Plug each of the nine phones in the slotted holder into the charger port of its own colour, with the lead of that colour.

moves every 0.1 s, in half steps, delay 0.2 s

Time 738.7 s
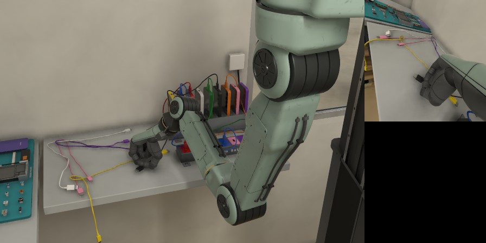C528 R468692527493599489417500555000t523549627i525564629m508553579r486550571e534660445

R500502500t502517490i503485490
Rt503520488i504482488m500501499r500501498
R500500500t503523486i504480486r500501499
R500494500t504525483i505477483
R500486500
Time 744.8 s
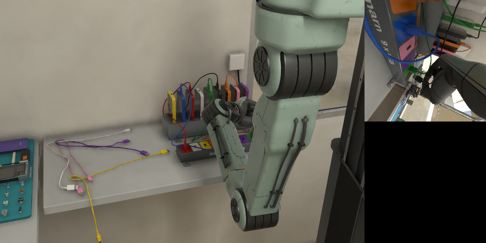C528 R569669560591537516480505598000t523550630i525563631m508554576r486551567e542662440

Rt504522484i505479484m500501497r500501498
Rt503519488i504482488
Rt502515490i503485490m500500499
Rm500499501
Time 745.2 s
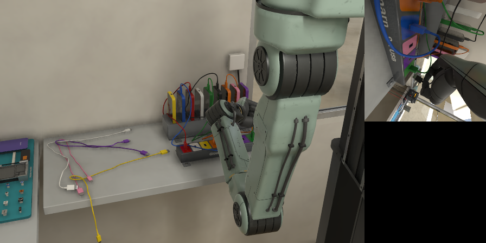C528 R569669560590537521475506597000t523550630i525563632m508555575r486552566e543663438

Rm500499502r500500501
hold
hold
Rm500500501
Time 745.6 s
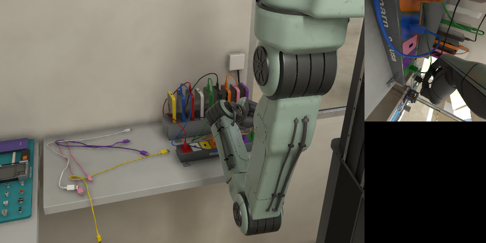C528 R569669560590537521475506597000t523550630i526563632m508554574r486552566e543663439

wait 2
R500500500500510500500r500499501
R500500503499522501500
R499500504496538502500t502517489i503483489
R497500503494554500500t503520487i504481486
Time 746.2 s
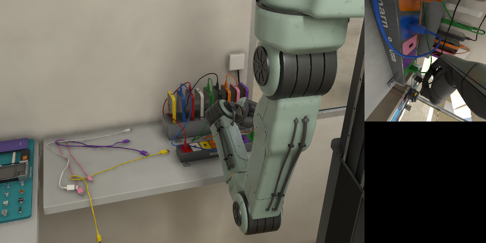C528 R569669560591537518478506597000t523550630i526563632m508554576r486552567e543663440

R499498501494560500500t503523484i504478484
R499498501496558502500t505527480i506475480
R499496501497546500500t506529477i507473477
R500496500497530500500t506530476i507472476
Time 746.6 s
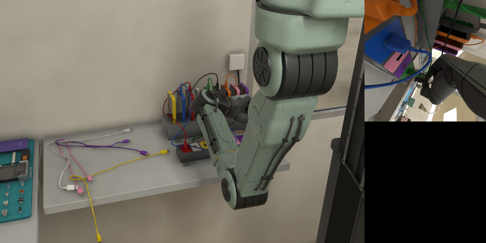C528 R569669559591538483514509599000t522550630i525563632m508554576r486551567e537656458

R500498497499516501500
Rt506529478i507473477
R500500500t505525481i506476481m500500499r500501499
Rt504522485i505479485m500501497r500501498
